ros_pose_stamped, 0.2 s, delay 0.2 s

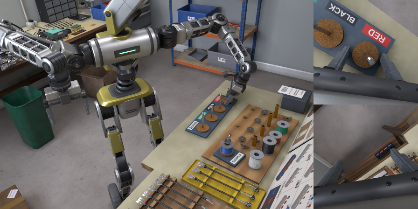R 352 -305 291, 0 0 -100, 0 100 0, 110. L 209 480 28, -27 -31 -91, -76 65 0, 72. Base. Camera 1229 -304 868, -77 29 -56, 39 92 -7
right_pose: {position: {x: 0.3522, y: -0.3050, z: 0.2911}, orientation: {x: 0.000, y: 1.000, z: 0.000, w: 0.000}}
right_gripper: {position: 0.1100}
left_pose: {position: {x: 0.2086, y: 0.4796, z: 0.0277}, orientation: {x: 0.411, y: -0.887, z: 0.087, w: 0.190}}
left_gripper: {position: 0.0718}
base: {forward: 0.0000, left: 0.0000, turn_left: 0.000}

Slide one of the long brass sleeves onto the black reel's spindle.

left_pose: {position: {x: 0.2574, y: 0.5047, z: 0.0572}, orientation: {x: 0.415, y: -0.895, z: 0.068, w: 0.148}}
base: {forward: 0.0001, left: 0.0000, turn_left: 0.000}
